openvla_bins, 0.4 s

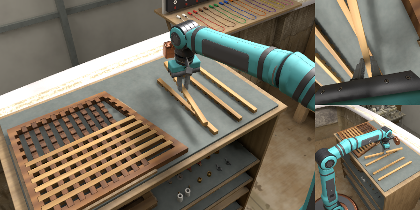R 99 -70 1105, 2 74 68, -94 24 -23, 17. Camera 788, -2 -74 -67

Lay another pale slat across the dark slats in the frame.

66 148 107 129 168 166 0
